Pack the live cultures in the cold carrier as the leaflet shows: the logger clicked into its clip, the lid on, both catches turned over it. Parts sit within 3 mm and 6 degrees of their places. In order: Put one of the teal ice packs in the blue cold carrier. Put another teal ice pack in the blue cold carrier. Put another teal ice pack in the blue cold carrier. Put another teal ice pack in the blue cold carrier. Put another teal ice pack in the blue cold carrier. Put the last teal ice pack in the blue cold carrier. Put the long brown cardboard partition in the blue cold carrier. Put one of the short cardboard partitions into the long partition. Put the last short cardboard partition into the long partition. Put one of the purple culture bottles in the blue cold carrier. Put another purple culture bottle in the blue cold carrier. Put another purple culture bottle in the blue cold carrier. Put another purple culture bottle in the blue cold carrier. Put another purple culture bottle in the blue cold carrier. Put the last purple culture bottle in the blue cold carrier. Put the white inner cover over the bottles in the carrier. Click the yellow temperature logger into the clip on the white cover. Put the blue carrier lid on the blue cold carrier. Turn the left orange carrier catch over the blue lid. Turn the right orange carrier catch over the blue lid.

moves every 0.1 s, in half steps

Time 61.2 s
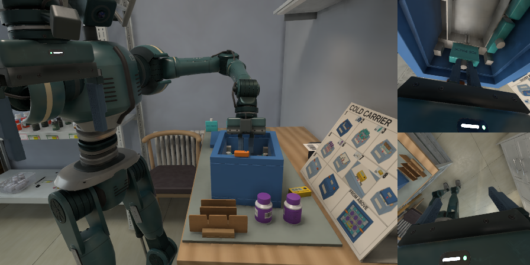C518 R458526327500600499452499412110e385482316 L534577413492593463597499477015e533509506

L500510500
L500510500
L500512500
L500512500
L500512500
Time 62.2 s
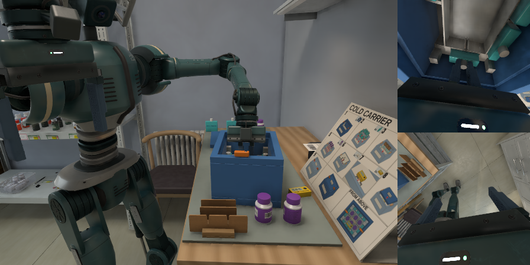C518 R458526327500600499452499412110e385482316 L535584413492593463597499477015e533512505

L500510500
L501508502
L501504502
hold
hold
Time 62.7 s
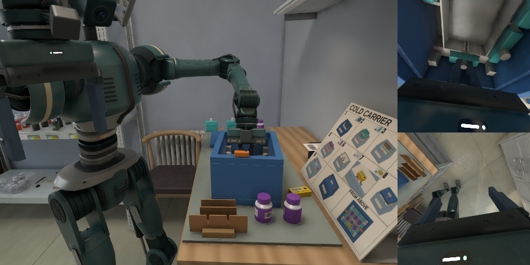C518 R458526327500600499452499412110e385482316 L535585413492592463597499477015e533512505

L500502500500500500510
L500502500502500499508
hold
L500500500500500500500
L500492500
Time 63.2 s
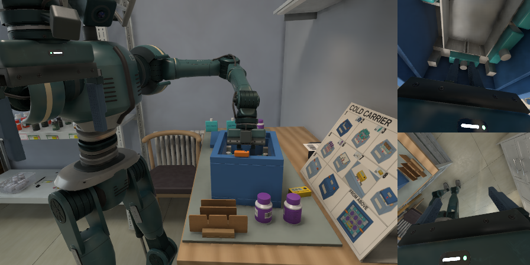C518 R458526327500600499452499412110e385482316 L535585413492593463597500477023e533513505

L500474500
L500448500
L500422500e498462510
L499406506e494452515
L500406518
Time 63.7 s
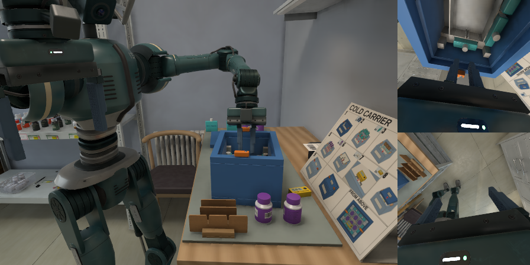C518 R458526327500600499452499412110e385481315 L535570413492592463597499478023e533505507

L501424543503500500511
L507444575503498500500
L508476605506496501500
L510500623507496499500
L509514632509496498500
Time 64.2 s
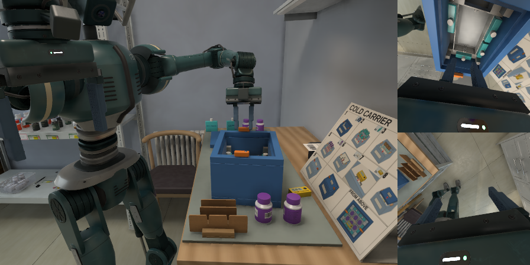C518 R458526327500600499452500412110e385482315 L537559438494594466598499480034e524503527

L509520637510496500500
L509520637510496500500
L510520636510494500500
L511520638510494500500
L510520639512494498500
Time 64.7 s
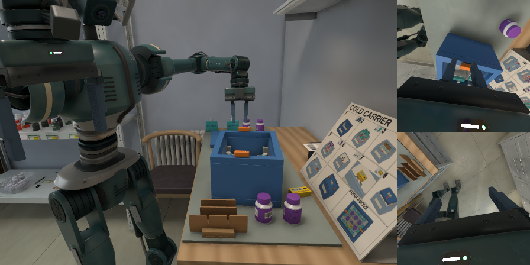C518 R458526327500600500452500412110e385482315 L539563474496596474599500485034e502509550

L510520639512494498500
L510520639513494500500e418522538
L510520639513494500500e424526531
L510518639512494498500
L509520637512494498500
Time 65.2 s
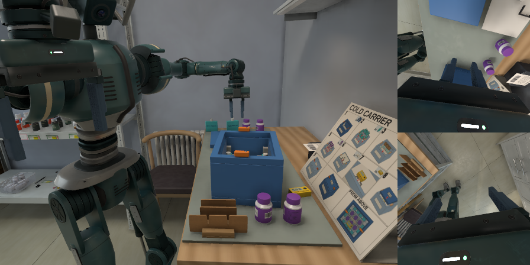C518 R458526327500600499452499412110e385481315 L542568510499598483600499491034e481515560

L509520637511494501500
L510518639511494501500e461504509
L510518639513494500500e467504507
L510518639512492498500e480504504
L509516637510494500500e488502502
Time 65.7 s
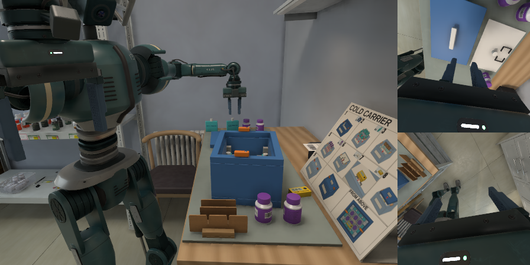C518 R458526327500600499452499412110e385482315 L544573547500600492600500497034e471516562

L509518637510494500500
L509518635510496500500
L511520630510496500500e520498496
L510522620507496499500e532502495
L507526597507496499500
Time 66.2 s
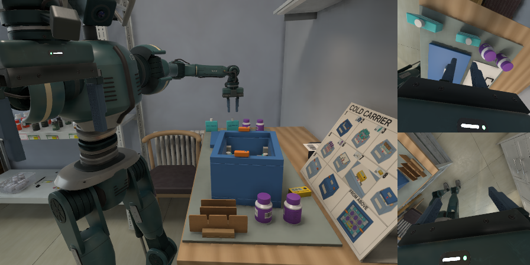C518 R458526327500600499452499412110e385482315 L546578581500600497600500501034e474516562

L505526560
L504520527
L504512512
L502506506
L503504503
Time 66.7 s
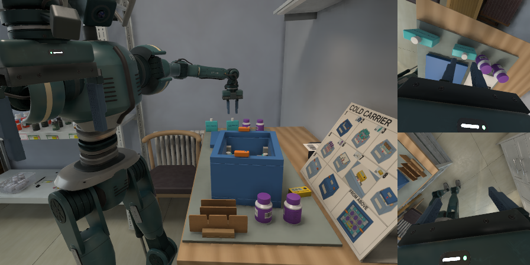C518 R458526327500600499452499412110e385482316 L547582587500600499600500501034e478515561

hold
hold
hold
L501510502
L500522503500502500500
L501536504
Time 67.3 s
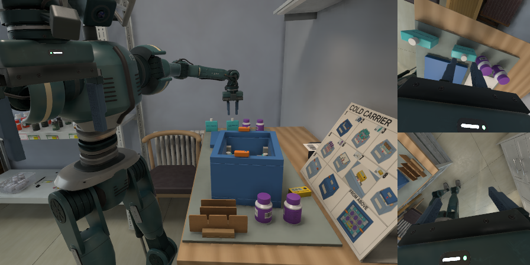C518 R458526327500600499452499412110e385482316 L547584587500600500600500501034e478515561

L501544504503502500500
L501540502
L500530500500502500466
L500514500
hold
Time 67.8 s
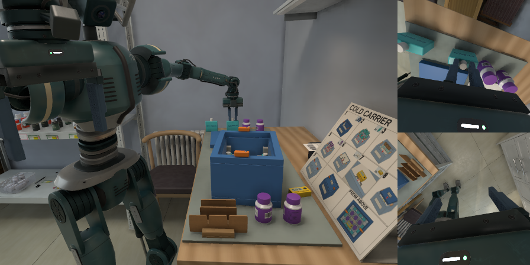C518 R458526327500600499452499412110e385482316 L547593587500600500600500499019e481516560

hold
hold
hold
L502500499
L502486496
L500468487
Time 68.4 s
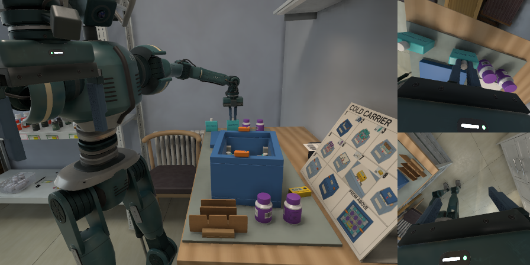C518 R458526327500600499452499412110e385482316 L548591587500600500600500499015e481516560

L498446460e465502508
L497432430500502500500e459502510
L499434403500504500500e465500508
L496446384e471500506
L497452373498504501500e484498503
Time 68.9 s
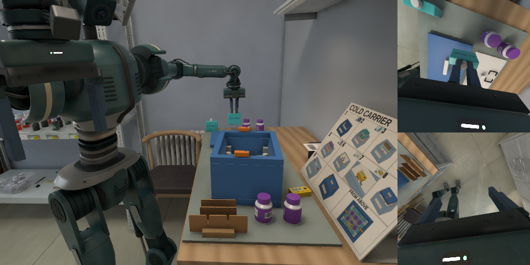C518 R458526327500600499452499412110e385482315 L547575564500600501600500497015e472516562

L496456372498506501500e500498500
L498454370498506501500e512494498
L498456370498506501500e525498495
L498456370498506501500
L499454369498506501500
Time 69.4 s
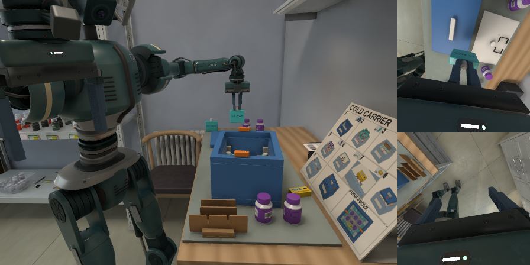C518 R458526327500600499452499412110e385482315 L546564534500600501600500492015e476515561

L496456369498506501500
L496456369498508501500
L496456369498508501500
L496456372498506501500
L496454372500506500500
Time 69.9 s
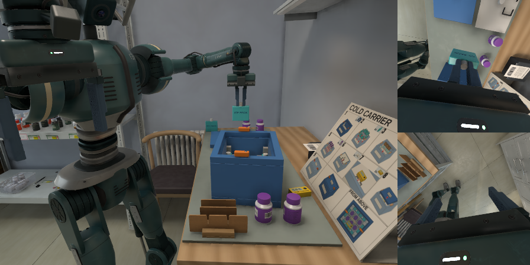C518 R458526327500600499452499412110e385482315 L544551496500600501599501486015e495510554

L498454370499506498500
L496456372497506500500e585468431
L496458374498504501500e584462419
L497470382500504500500e574464417
L497492394e559476424
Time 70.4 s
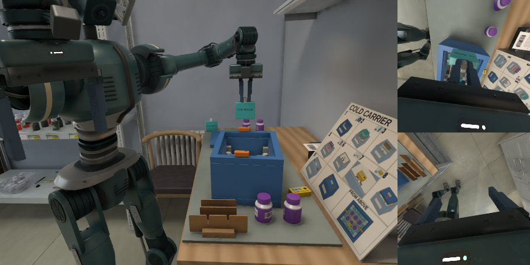C518 R458526327500600499452499412110e385481315 L543542463500600501598500481015e518501535

L497524423497502500500e538494446
L499556452497502500500e522510470
L501580479e510520487
L501590494
L501592502500500500500
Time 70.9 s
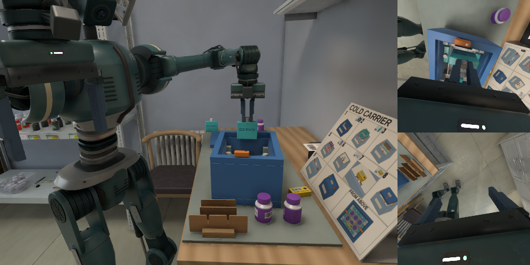C518 R458526327500600499452499412110e385482315 L543557454500600500598500480015e524504526

L501586502
L501566502
L500544500
L500524500
L500510500
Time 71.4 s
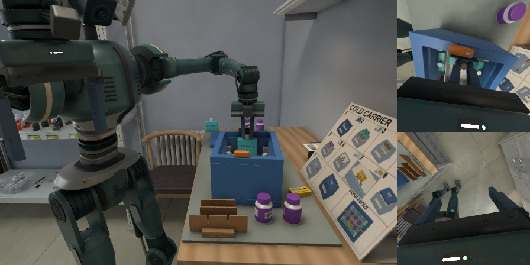C518 R458526327500600499452499412110e385482315 L543573454500600500598500480015e524509526

L500504500
hold
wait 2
L500500503
L499500508502502499500
L499502511
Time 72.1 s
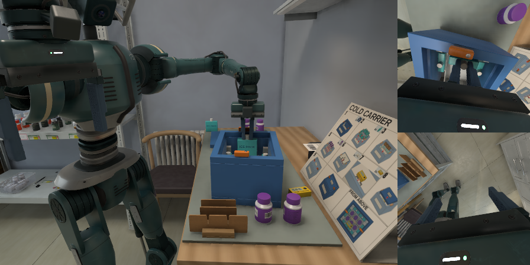C518 R458526327500600499452499412110e385482315 L543573455500600501598500480015e524509527

L501506507
L501510502
L500512500
L500512500
L500512500
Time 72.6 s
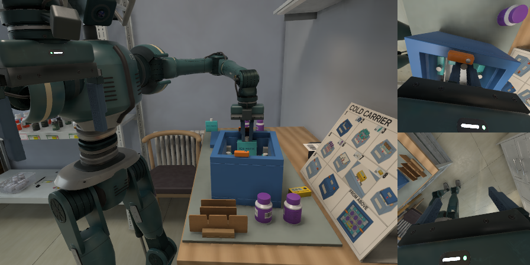C518 R458526327500600499452499412110e385482315 L543576456500600501598500479015e524510527

L500510500
L500510500
L500512500
L500512500
L500510500
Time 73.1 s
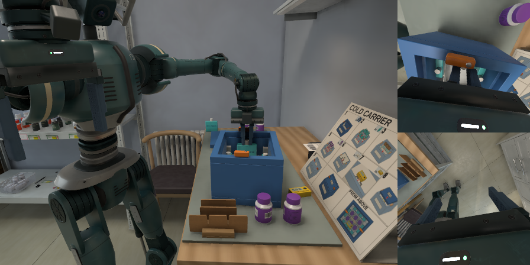C518 R458526327500600499452499412110e385482315 L543579456500600501598500479015e524511527

L500510500
L500512500
L500512500
L500510500
L500510500
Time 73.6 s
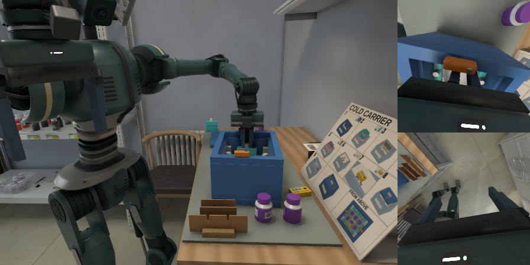C518 R458526327500600499452499412110e385482315 L543582456500600501598500479015e524512526

L500512500
L500512500
L500510500
L500510500
L500510500
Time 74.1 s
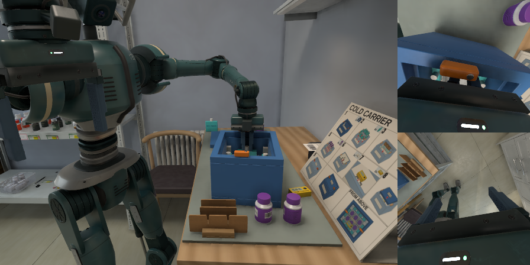C518 R458526327500600499452499412110e385482315 L543585456500600501598500479015e524513526

L500506500
hold
hold
L500500500502500499510
L500500500502500499508e503492495
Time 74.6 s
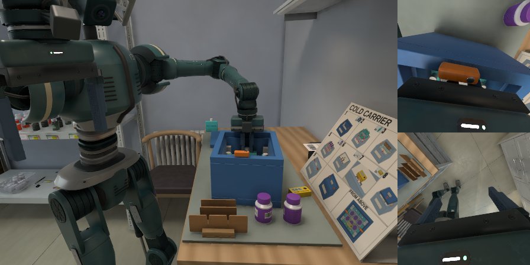C518 R458526327500600499452499412110e385482315 L543586456500600501598500479016e525514526

hold
hold
L498498501
L498482501
L500462500
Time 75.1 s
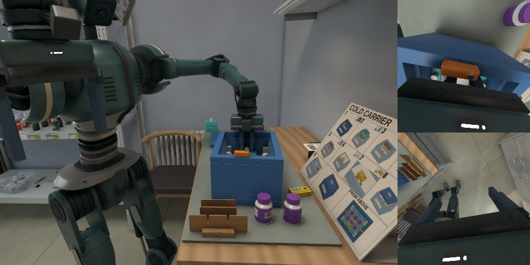C518 R458526327500600499452499412110e385482315 L543583456501600501598500479023e525512526

L499434498
L500412500
L499402506
L497404515498500501511
L492426538
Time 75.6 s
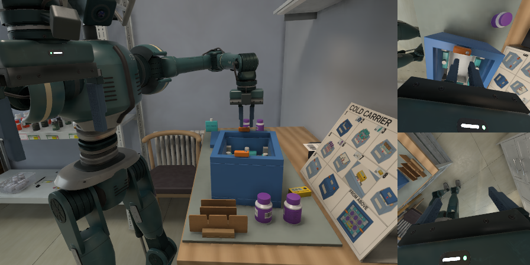C518 R458526327500600499452499412110e385482315 L543563457501600501598499479023e522506529

L486452565
L480484596501498502500
L477508617
L474524627501498502500
L474528627500496500500
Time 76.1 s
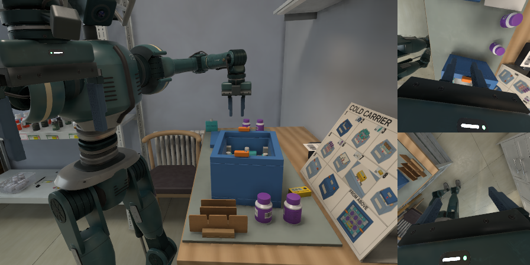C518 R458526327500600499452500412110e385482315 L537560486500600501598500481034e503509549

L474528627
L473528628e378522553
L474528630501496502500e381524540
L474528627e386522528
L475528628500496500500
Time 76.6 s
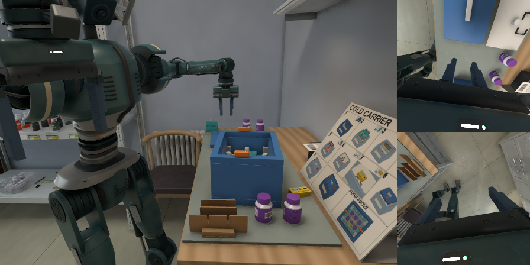C518 R458526327500600499452499412110e385481315 L530567520500600500599500484034e471515562

L473528628
L473526628503496500500e417504503
L473526628e429504498
L474528630500498500500e442506495
L474528627500498500500e457508494
